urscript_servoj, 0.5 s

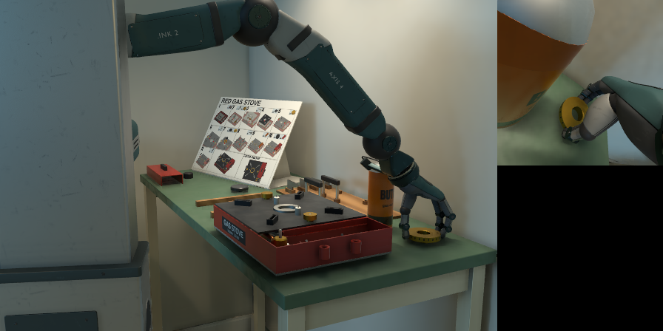R joints 83 71 67 5 0, 157 -704 20, 0 0 -100, 12 -99 0, 64, tips 15 7 124, 21 87 125, 4 87 125. Torso joints 728. Base. Camera -884 -232 383, 98 -9 -19, -9 -100 -1
servoj([1.4544, 1.2366, 1.1762, 0.0825, -0.0056])
rq_move(84)
set_thumb([0.015, 0.007, 0.124])
set_index([0.021, 0.087, 0.125])
set_middle([0.004, 0.087, 0.125])
set_torso([0.728])
set_base([0.000, 0.000, 0.0000])

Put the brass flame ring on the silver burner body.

servoj([1.4543, 1.1759, 1.2145, 0.1057, -0.0054])
rq_move(123)
set_thumb([0.016, 0.024, 0.123])
set_index([0.021, 0.076, 0.125])
set_middle([0.004, 0.080, 0.125])
set_base([0.000, 0.000, 0.0005])
